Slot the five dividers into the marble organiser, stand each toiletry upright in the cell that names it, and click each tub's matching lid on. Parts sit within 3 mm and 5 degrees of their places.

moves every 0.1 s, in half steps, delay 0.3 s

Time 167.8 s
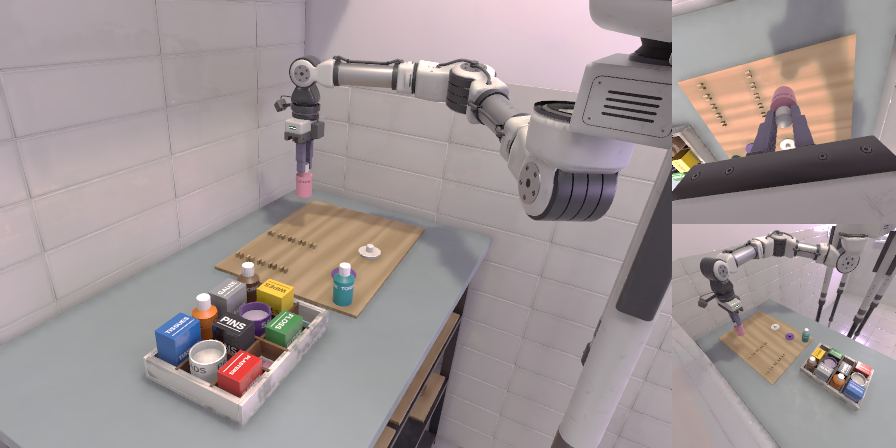C526 R484599523501600501546499589021e568540496

R491492388e499478494
R493496387
R493496387
R493498387
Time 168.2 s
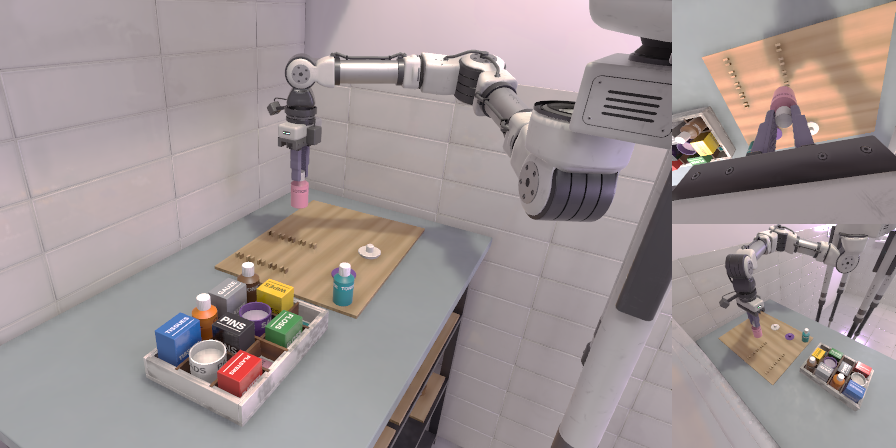C526 R483596499501600501546499589021e572535495

R493498387e472484491
R494500388e468480488
R494500388e463484487
R494500388e457488485
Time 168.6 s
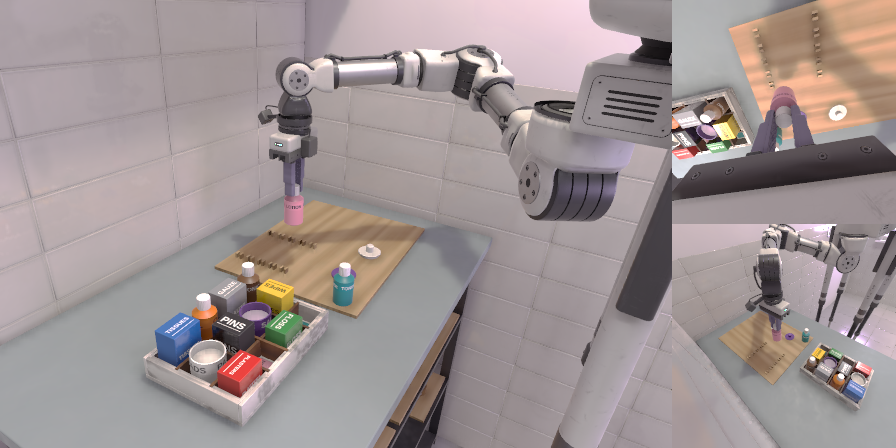C526 R481595475501600500546499589021e569532494

R494500388e449494483
R494498388e442518487
R494498388e435522484
R492500389e432506474
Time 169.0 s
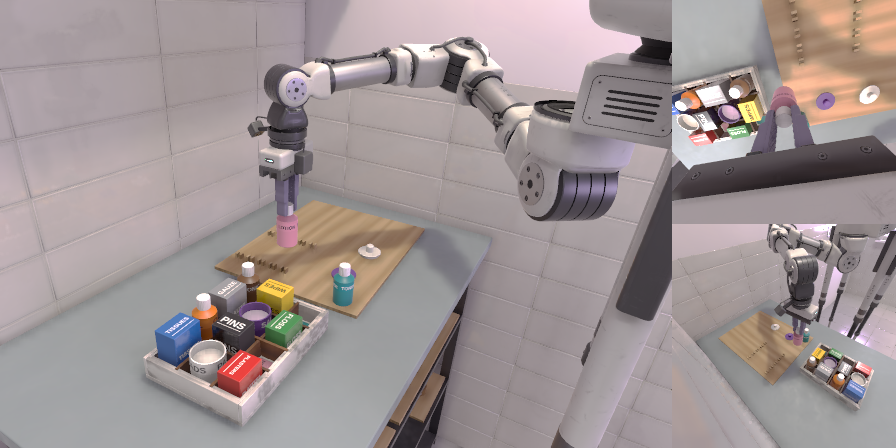C526 R480596454501600500546499589021e561529491

R494500388e432492465
R494502388e429492460
R494510388e426498455
R494524393e425504451
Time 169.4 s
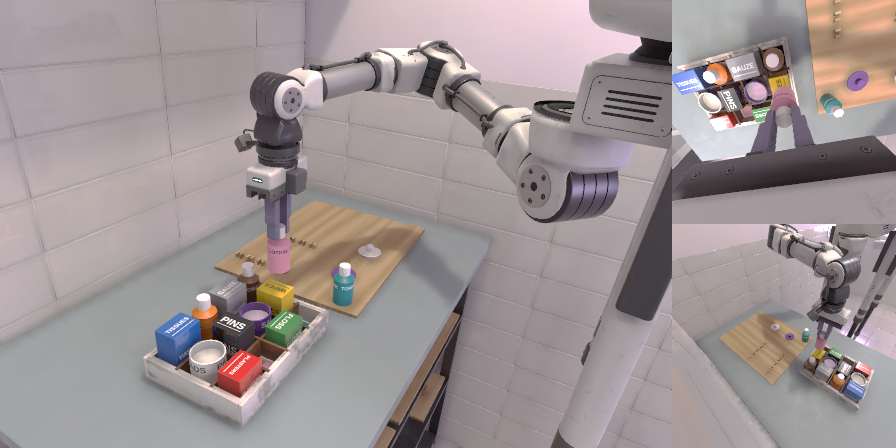C526 R478596427501600500546499589021e547531487

R496548408e432516454
R495566427e444522463
R497566455e461528476
R499552482
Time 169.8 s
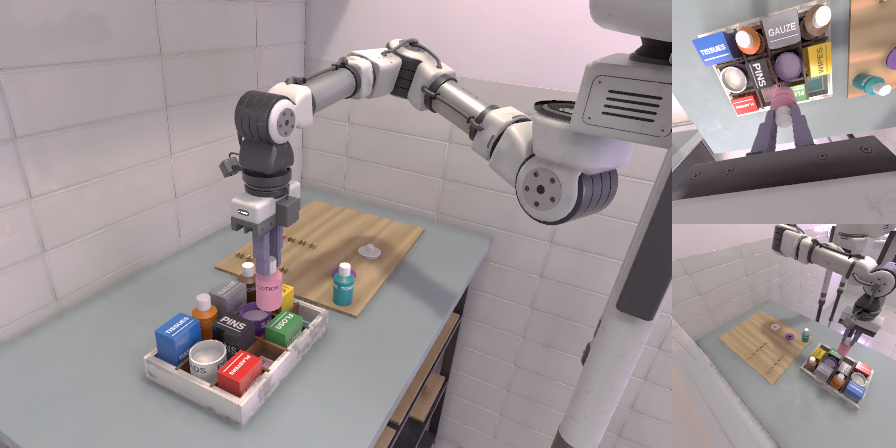C526 R477599404501600501546499589021e531530477

R501528497
R500508500501502502500
R500500500
R500500500500500500500
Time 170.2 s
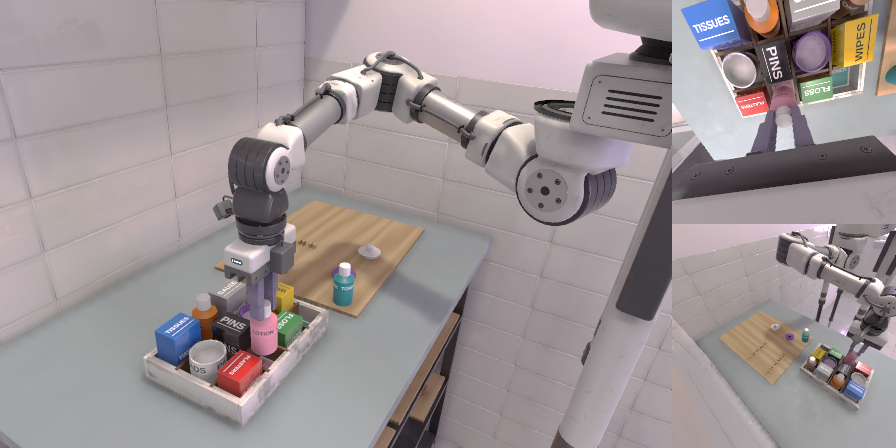C526 R476612396501600500546499589021e522535471

R500502500
R499512498
R498524497
R499538498
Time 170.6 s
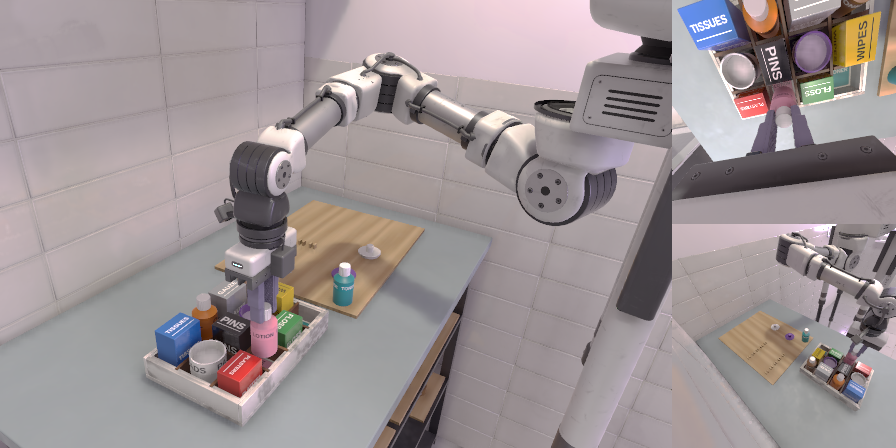C526 R476612396500600500547499588021e522536471

R500546500
R500538500
R500522500e496506498
R500508500
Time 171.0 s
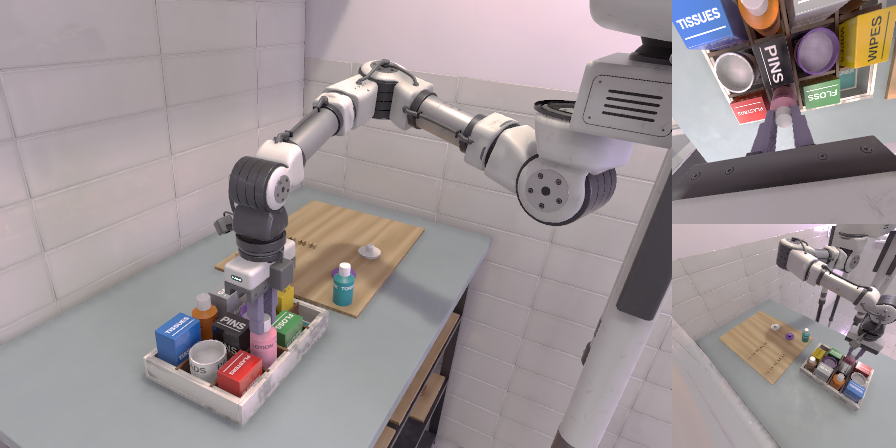C526 R476619396501600500547499588021e520539470

hold
hold
R500502500500500500510
hold
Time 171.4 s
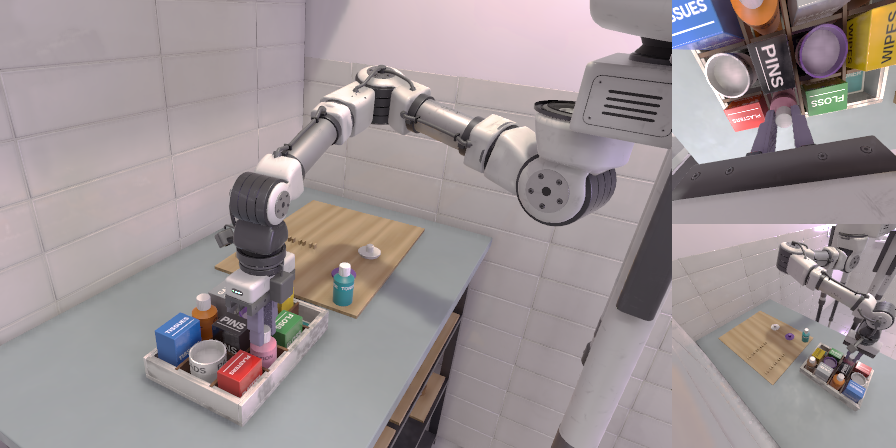C526 R476623396500600500547500588021e519541470

hold
hold
hold
hold
hold
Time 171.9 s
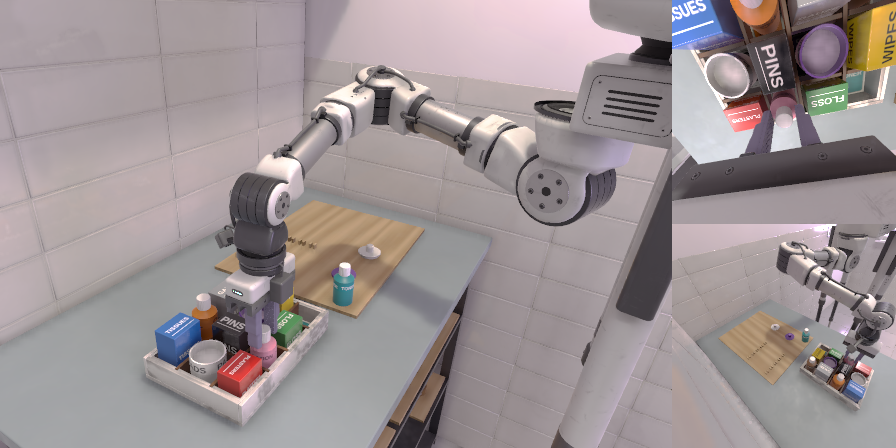C526 R476623396500600500547500588031e519541470

hold
R501470502
R507444508
R525438536e545462530
R542450566e570466550
R553468585e589478562
R557484592e598488562
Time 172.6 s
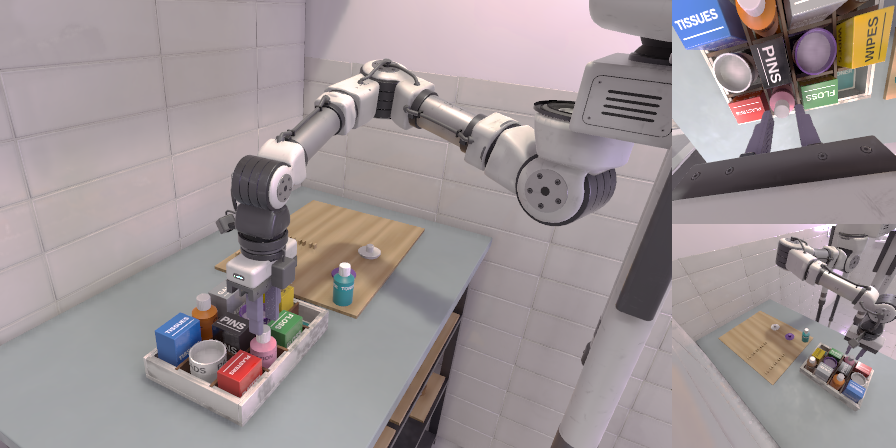C526 R477615397500600500547500589031e521539471

R560494592e607490558
R560498592e609494550
R560502592e612500542
R560506592e615504535
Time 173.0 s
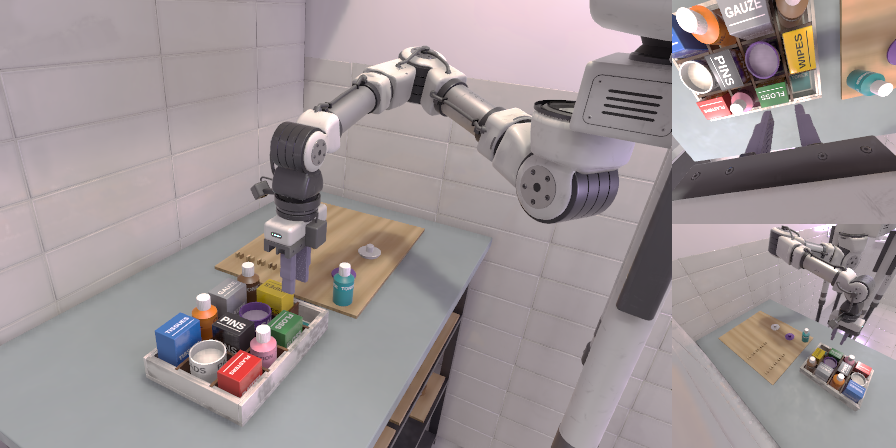C526 R489609415500600500547500588031e539533483

R559514591e615508528
R554520586e605510518
R539530560
R522534534
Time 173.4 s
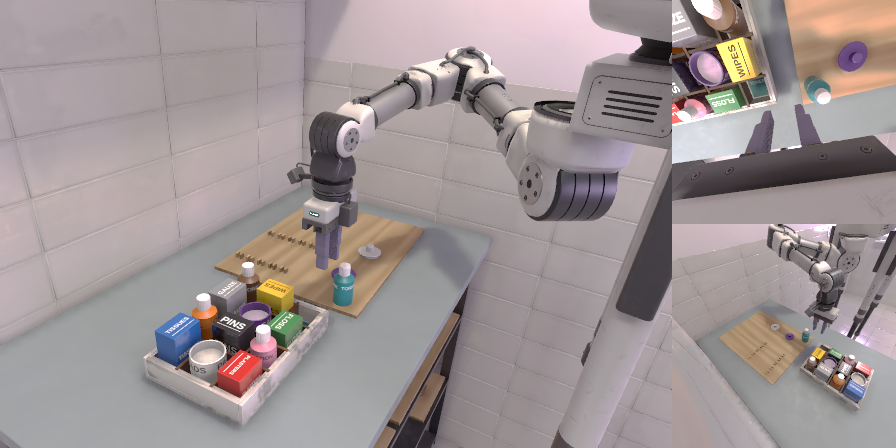C526 R502610435500600500547500588031e564533493

R508524514
hold
hold
hold
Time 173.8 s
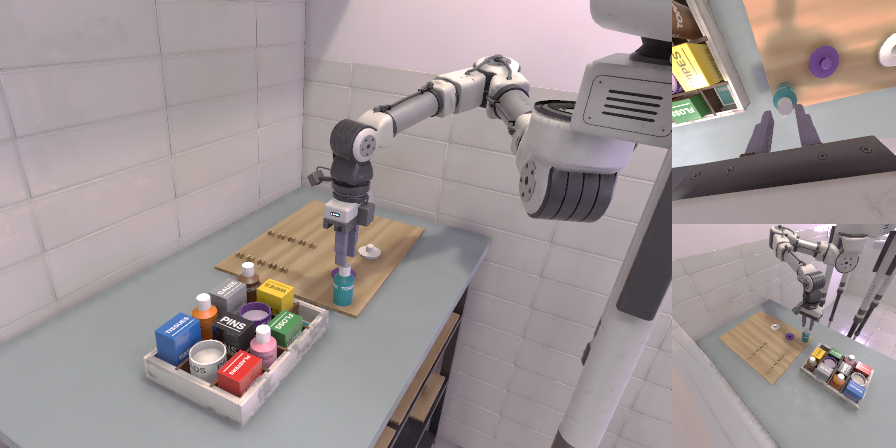C526 R509616446500600500547500589031e580536496

R500514500
R500530500
R500532500500498500500
R500526500
R499514498
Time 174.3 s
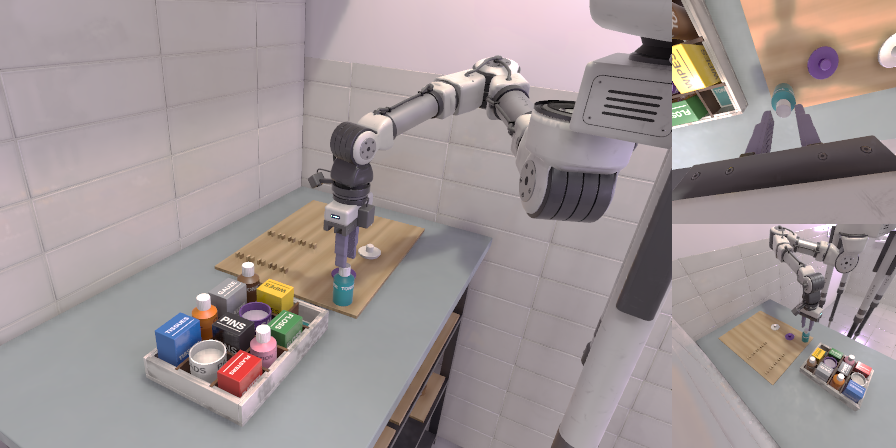C526 R509617446500600500547500588031e580537496

hold
R500500500
hold
R500500500500500500469
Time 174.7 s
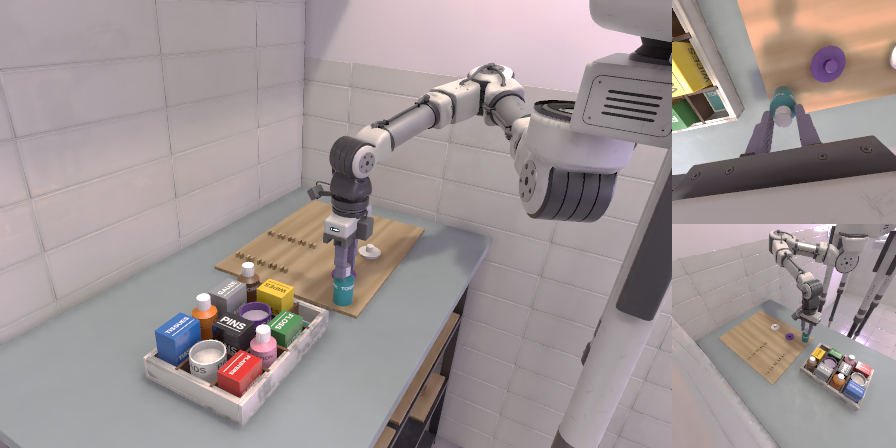C526 R509623446500600500546500589031e579541497

hold
hold
hold
hold
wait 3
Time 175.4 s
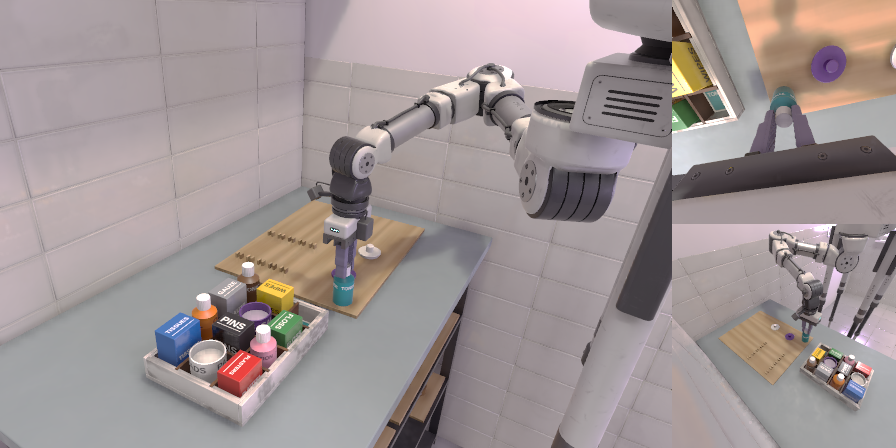C526 R509623446500600500546500589021e579541497

R499474498
R494448494e500466493
R483434478
R466438457
R453458439500502500500
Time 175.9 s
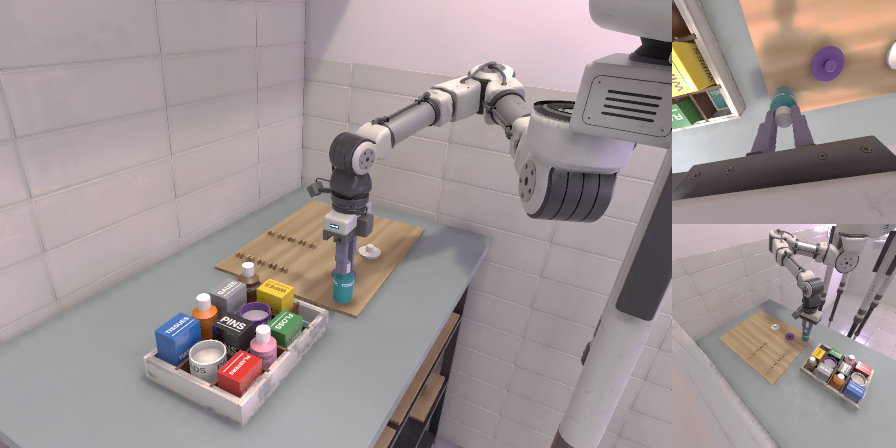C526 R509619446500600500546500589021e579540497

R446480430e406486480
R442496427e396494472
R445506428e402502471
R458518448e430508478
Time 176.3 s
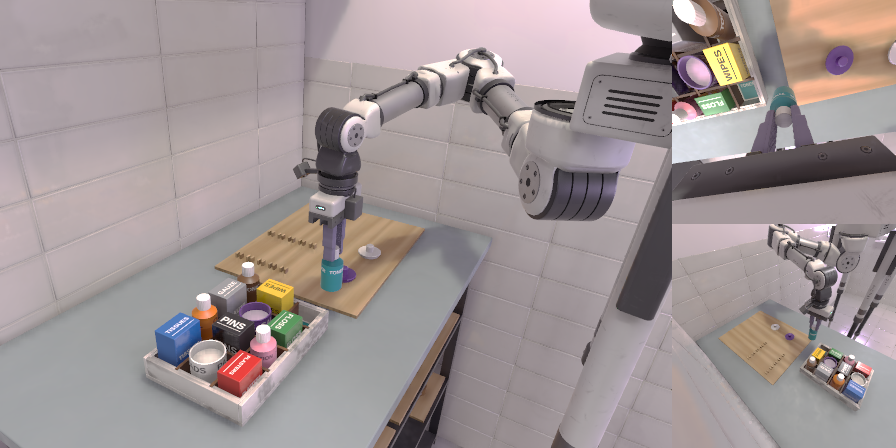C526 R501609436500600500547500588021e570533494

R477522472
R491516489
hold
R500500500
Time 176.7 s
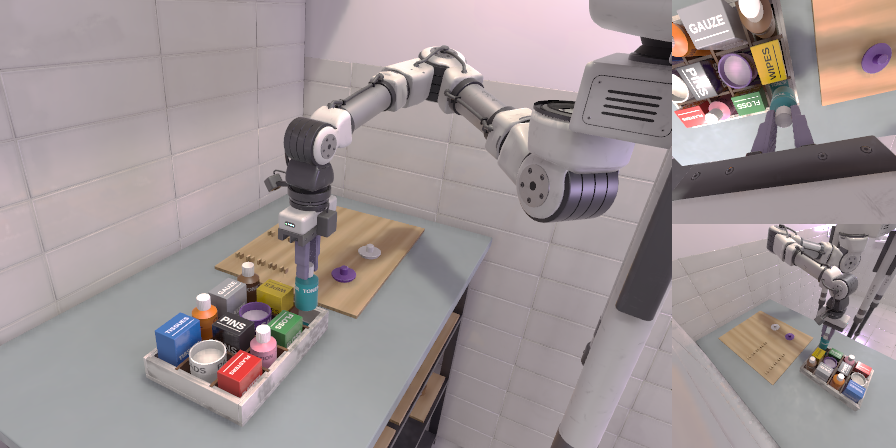C526 R491611423501600500547499588021e550533489

hold
R500500500
R500512500
R500526500
R500540500
R500546500
